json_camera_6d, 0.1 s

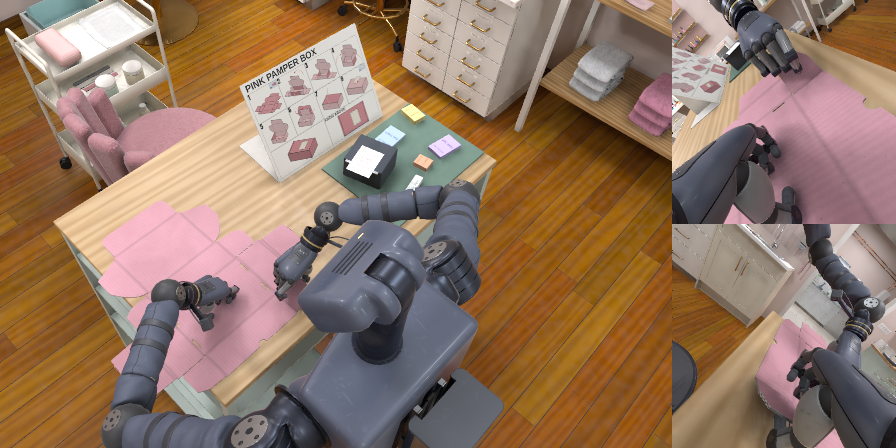R -111 173 1562, -19 70 68, -65 43 -62, 25, tips 16 19 107, 16 75 108, 6 43 74, -10 40 66, -21 39 60. L -288 215 1557, -3 58 82, -68 59 -44, 25, tips 16 -19 106, 16 -74 107, 6 -44 74, -10 -40 66, -21 -39 60. Base. Camera 2233, 3 -59 -81
{"right": {"position": [-0.111, 0.173, 1.562], "rotation": [0.732, 0.565, -0.380, -0.654, 0.429, -0.623], "gripper": 0.025, "thumb": [0.016, 0.019, 0.107], "index": [0.016, 0.075, 0.108], "middle": [0.006, 0.043, 0.074], "ring": [-0.010, 0.040, 0.066], "little": [-0.021, 0.039, 0.060]}, "left": {"position": [-0.288, 0.215, 1.557], "rotation": [0.734, 0.567, -0.374, -0.679, 0.589, -0.439], "gripper": 0.025, "thumb": [0.016, -0.019, 0.106], "index": [0.016, -0.074, 0.107], "middle": [0.006, -0.044, 0.074], "ring": [-0.010, -0.040, 0.066], "little": [-0.021, -0.039, 0.060]}, "base": [0.000, 0.000, 0.000]}

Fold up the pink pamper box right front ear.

{"right": {"position": [-0.121, 0.170, 1.546], "rotation": [0.732, 0.567, -0.377, -0.658, 0.445, -0.608], "gripper": 0.026, "thumb": [0.017, 0.018, 0.107], "index": [0.016, 0.075, 0.108], "middle": [0.006, 0.043, 0.074], "ring": [-0.010, 0.040, 0.066], "little": [-0.021, 0.039, 0.059]}, "left": {"position": [-0.289, 0.227, 1.571], "rotation": [0.732, 0.563, -0.384, -0.681, 0.580, -0.447], "gripper": 0.031, "thumb": [0.015, -0.018, 0.108], "index": [0.014, -0.083, 0.112], "middle": [0.006, -0.044, 0.075], "ring": [-0.010, -0.040, 0.066], "little": [-0.021, -0.038, 0.059]}, "base": [0.000, 0.000, 0.000]}
